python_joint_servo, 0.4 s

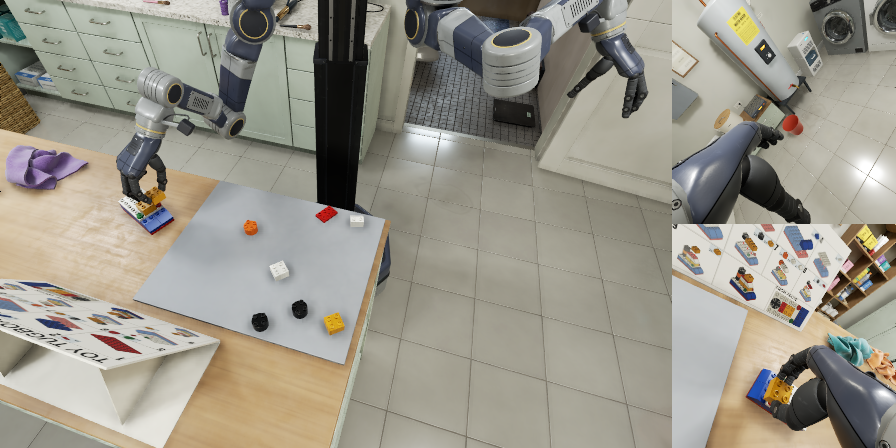R joints 75 25 -47 116 12 -96 16, 409 -421 87, 0 0 -100, 82 -58 0, 26, tips 15 27 124, 23 68 125, 6 68 125, -10 42 56, -22 42 51. L joints 22 99 73 106 -67 -95 -73, 242 589 261, 0 0 -100, -62 -78 0, 96, tips 15 12 123, 21 -106 124, 4 -106 125, -13 -107 122, -28 -104 102. Torso joints 588. Base. Camera 1008 10 702, -65 0 -76, -3 100 2
right.servo_j([1.311, 0.444, -0.826, 2.031, 0.212, -1.677, 0.284])
right.gripper.move(0.026)
right.move_thumb(0.015, 0.027, 0.124)
right.move_index(0.023, 0.068, 0.125)
right.move_middle(0.006, 0.068, 0.125)
right.move_ring(-0.010, 0.042, 0.056)
right.move_little(-0.022, 0.042, 0.051)
left.servo_j([0.377, 1.733, 1.267, 1.858, -1.176, -1.656, -1.282])
left.gripper.move(0.096)
left.move_thumb(0.015, 0.012, 0.123)
left.move_index(0.021, -0.106, 0.124)
left.move_middle(0.004, -0.106, 0.125)
left.move_ring(-0.013, -0.107, 0.122)
left.move_little(-0.028, -0.104, 0.102)
torso.move(0.588)
base.move(0.000, 0.000, 0.000)

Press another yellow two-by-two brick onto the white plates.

right.servo_j([1.413, 0.490, -0.766, 1.930, 0.303, -1.612, 0.172])
right.gripper.move(0.011)
right.move_thumb(0.017, 0.051, 0.116)
right.move_index(0.022, 0.056, 0.122)
right.move_middle(0.006, 0.057, 0.121)
right.move_ring(-0.010, 0.042, 0.057)
